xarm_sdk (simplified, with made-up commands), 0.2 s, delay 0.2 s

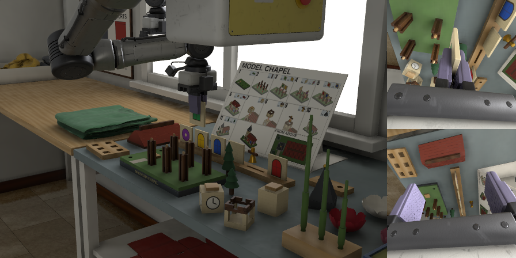R 640 -200 309, 0 0 -100, 0 -100 0, 94. L 255 -71 183, 0 0 -100, -1 -100 0, 5. Base. Camera -730 705 459, 76 -59 -26, -61 -79 1
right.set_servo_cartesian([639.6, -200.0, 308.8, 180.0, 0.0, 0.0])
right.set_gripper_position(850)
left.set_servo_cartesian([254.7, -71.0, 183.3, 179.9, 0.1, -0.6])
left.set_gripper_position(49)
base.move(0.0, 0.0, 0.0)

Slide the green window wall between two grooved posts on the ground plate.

right.set_servo_cartesian([640.0, -199.8, 309.0, 180.0, 0.0, 0.0])
left.set_servo_cartesian([284.3, -39.9, 165.5, 180.1, 0.1, -0.6])
left.set_gripper_position(0)
base.move(0.2, 0.0, 0.0)
